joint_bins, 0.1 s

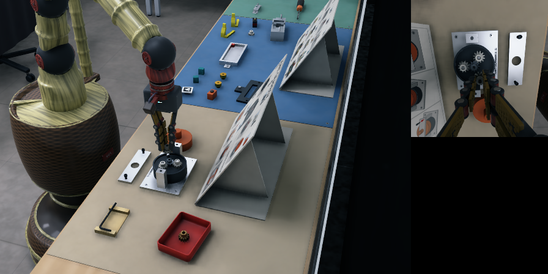R joints 17 13 22 81 0 64 -119, 612 -170 101, 0 0 -100, -98 -21 0, 13. Torso joints 22. Base. Camera 1268 -1045 933, -41 68 -60, 86 51 -2

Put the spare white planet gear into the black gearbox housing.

128 128 129 128 128 127 128 18 128 128 128 128
